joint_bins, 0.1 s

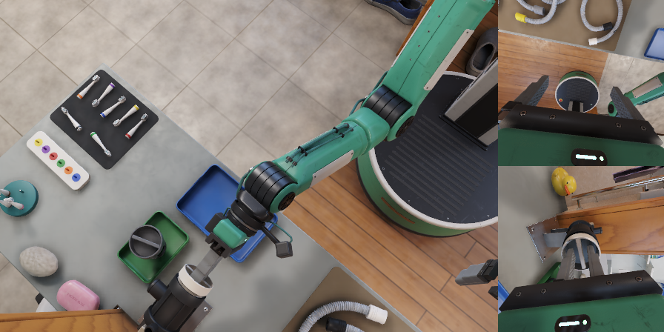R joints 41 -5 12 78 3 -48 76, 877 -285 133, 94 0 -33, 33 0 94, 22. L joints 103 17 -75 74 -83 112 -121, 643 67 365, 0 0 -100, 0 -100 0, 110. Torso joints 541. Camera 853 -185 972, -22 -19 -96, -66 75 0

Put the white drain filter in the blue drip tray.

128 128 128 128 128 128 128 51 128 128 128 128 128 128 128 255 128
